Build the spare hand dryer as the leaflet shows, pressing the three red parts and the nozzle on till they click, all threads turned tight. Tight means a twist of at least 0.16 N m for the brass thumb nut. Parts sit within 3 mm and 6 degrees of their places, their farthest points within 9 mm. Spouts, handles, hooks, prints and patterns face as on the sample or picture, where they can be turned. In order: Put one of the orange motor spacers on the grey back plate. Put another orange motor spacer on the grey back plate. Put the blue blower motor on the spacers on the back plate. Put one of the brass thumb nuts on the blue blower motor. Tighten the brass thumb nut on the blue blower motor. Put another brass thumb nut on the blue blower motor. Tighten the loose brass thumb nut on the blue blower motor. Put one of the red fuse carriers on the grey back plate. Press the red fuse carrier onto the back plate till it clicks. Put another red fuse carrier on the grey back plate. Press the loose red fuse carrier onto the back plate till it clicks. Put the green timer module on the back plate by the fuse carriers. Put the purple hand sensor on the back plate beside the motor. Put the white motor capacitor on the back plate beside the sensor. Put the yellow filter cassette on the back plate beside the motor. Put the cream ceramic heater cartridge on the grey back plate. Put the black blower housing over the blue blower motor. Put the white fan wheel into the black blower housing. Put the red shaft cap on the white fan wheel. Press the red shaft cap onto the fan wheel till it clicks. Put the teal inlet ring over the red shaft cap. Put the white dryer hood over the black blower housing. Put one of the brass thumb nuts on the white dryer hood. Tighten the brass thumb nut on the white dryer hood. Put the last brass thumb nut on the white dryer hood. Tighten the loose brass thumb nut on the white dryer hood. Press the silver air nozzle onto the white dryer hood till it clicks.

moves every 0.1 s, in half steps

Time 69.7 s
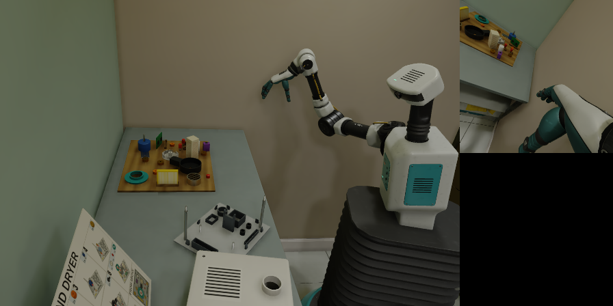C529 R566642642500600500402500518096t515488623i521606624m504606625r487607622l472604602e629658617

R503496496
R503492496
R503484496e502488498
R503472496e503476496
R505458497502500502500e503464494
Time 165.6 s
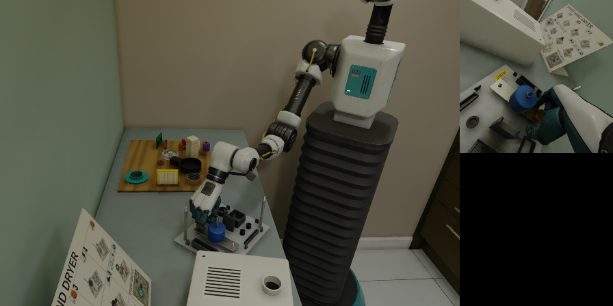C529 R496684462500600500449500414023t515520624i515573626m506544574r490540566l479539559e559644543

R490496513
R483498503
R479498503
R479498508
R481496513i499498499
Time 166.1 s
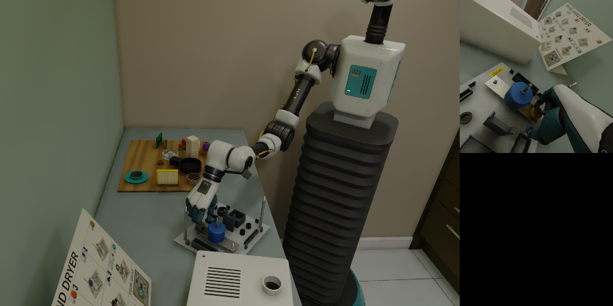C529 R492684463500600500450500414024t515520624i515575626m506544574r490540566l479539559e556643544

R485496517
R491496520i500496499
R497496521
R503496521i500495500
R508498521
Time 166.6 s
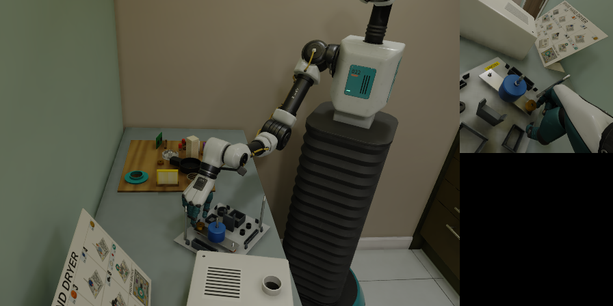C529 R489684468500600500449500414024t515520624i514575625m506544574r490540566l479539559e554644547

R500496518
R490496511i501496500
R484496486
R489496462i500501500
R508496449i500502500
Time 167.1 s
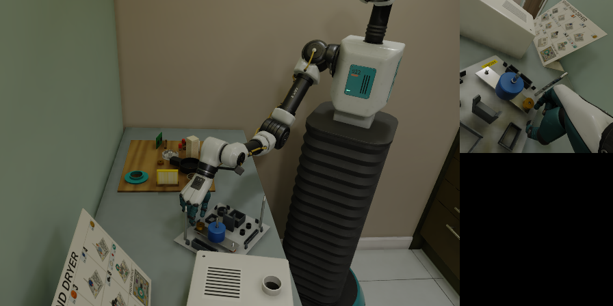C529 R487684467500600500449500414022t515520624i515571625m506544574r490540566l479539559e552643546

R530496454
R549496476i500501500
R551494500
R534496518
R509496519
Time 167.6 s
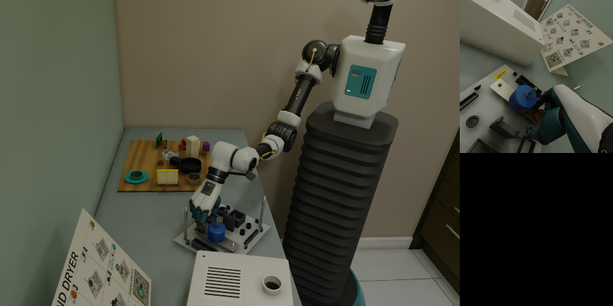C529 R496684462500600500449500414023t515520624i515573625m506544574r490540566l479539559e559644543

R490498511
R483498503
R479498503
R477498507
R481498513
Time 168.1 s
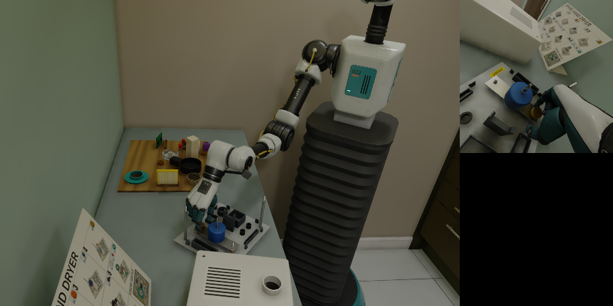C529 R492684463500600500450500414024t515520624i515575626m506544574r490540566l479539559e556643544

R485496517i499497500
R492496521
R497496521
R503496521i500495499
R508496521
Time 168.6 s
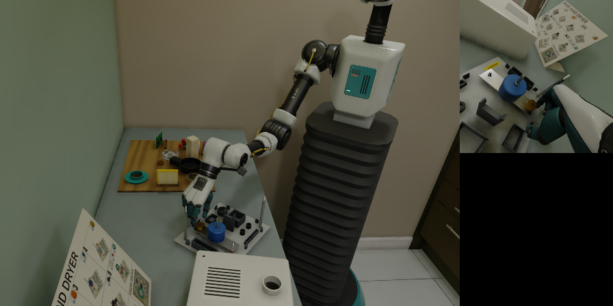C529 R489684468500600500449500414024t515520624i514575626m506544574r490540566l479539559e554644548

R500496518i501495499
R490496511
R484496486i501498500
R489496462i500501500
R508496449i500502500
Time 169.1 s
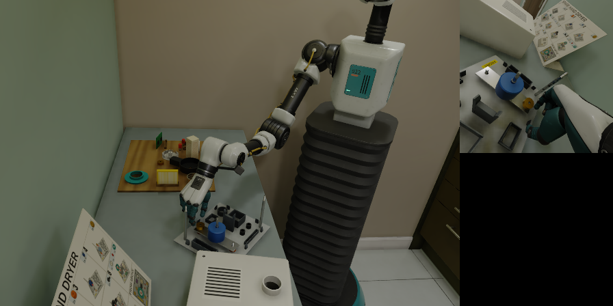C529 R487684467500600500449500414022t515520624i515571625m506544574r490540566l479539559e552643546

R530496454
R549496476
R551494500
R534496516
R509496519
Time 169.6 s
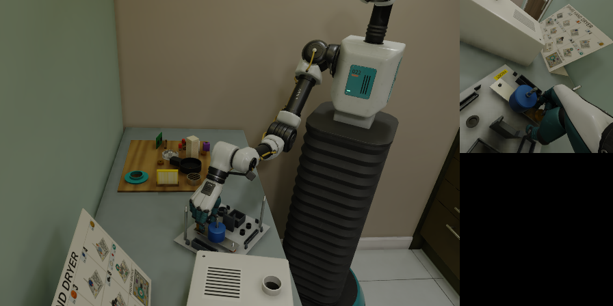C529 R496684462500600500449500414023t515520624i515573625m506544574r490540566l479539559e559644543

R490498513
R483498503
R479498501
R477498507i499499500
R481498513
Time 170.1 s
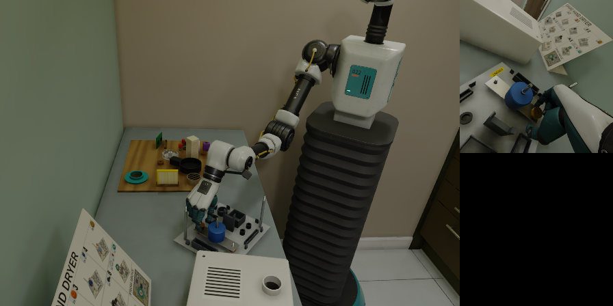C529 R492684463500600500450500414024t515520624i516575625m506544574r490540566l479539559e556643544

R484496519
R492496521i499497500
R496496522i499496500
R502496523i500494500
R508496521
